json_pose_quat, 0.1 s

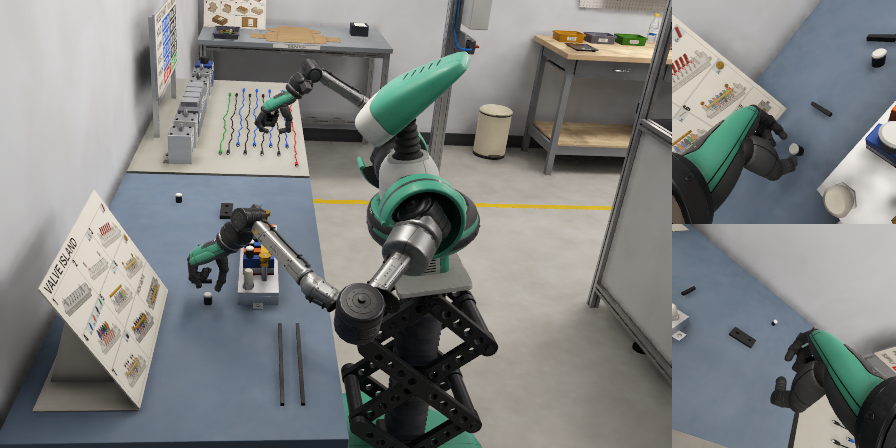R 380 -418 224, 0 2 -100, 100 0 0, 16, tips 17 25 106, 17 68 108, 7 44 74, -10 40 66, -21 39 59. L 534 170 51, 0 0 -100, -95 32 0, 18, tips 16 -24 124, 15 -70 125, 6 -43 74, -10 -40 66, -21 -39 59. Base. Camera 421 1564 897, -11 -89 -44, -99 9 7
{"right": {"position": [0.380, -0.418, 0.224], "rotation": [0.004, -0.708, -0.706, -0.007], "gripper": 0.016, "thumb": [0.017, 0.025, 0.106], "index": [0.017, 0.068, 0.108], "middle": [0.007, 0.044, 0.074], "ring": [-0.010, 0.040, 0.066], "little": [-0.021, 0.039, 0.059]}, "left": {"position": [0.534, 0.170, 0.051], "rotation": [0.001, -0.582, 0.813, 0.002], "gripper": 0.018, "thumb": [0.016, -0.024, 0.124], "index": [0.015, -0.070, 0.125], "middle": [0.006, -0.043, 0.074], "ring": [-0.010, -0.040, 0.066], "little": [-0.021, -0.039, 0.059]}, "base": [0.000, 0.000, 0.000]}

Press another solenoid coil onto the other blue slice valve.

{"right": {"middle": [0.007, 0.044, 0.073]}, "left": {"position": [0.535, 0.169, 0.048], "gripper": 0.019, "thumb": [0.015, -0.023, 0.124], "index": [0.015, -0.071, 0.125], "middle": [0.006, -0.044, 0.074]}}
